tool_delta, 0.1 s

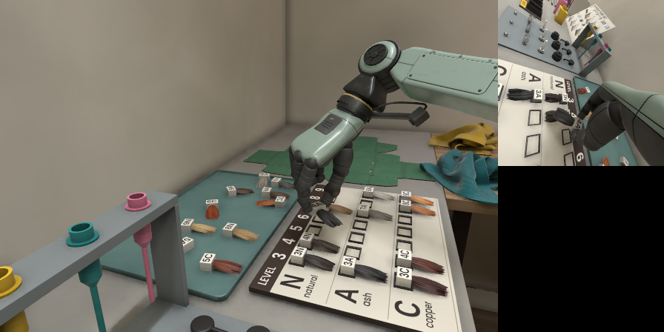R 114 265 573, -8 99 14, -89 0 -46, 11, tips 19 35 148, 21 77 150, 8 54 75, -14 52 68. Base. Camera 1149, -1 32 95, 100 3 0

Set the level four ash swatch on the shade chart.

R519495499498501482489t501515496i502486496m500499501r500499501 B500500500
